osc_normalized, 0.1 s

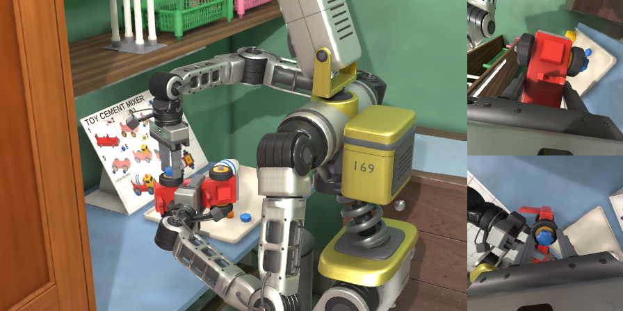R 396 129 247, 0 -1 -100, 90 -44 0, 44. L 343 86 177, 26 -97 0, 0 0 -100, 70. Base. Camera -505 1361 913, 47 -79 -38, -86 -50 -1

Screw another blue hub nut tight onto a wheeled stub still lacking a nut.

[-0.003, -0.023, 0.054, 0.000, 0.001, 0.033, 0.20, 0.000, 0.000, 0.000, 0.000, 0.000, 0.000, -0.08, 0.000, 0.000, 0.000]
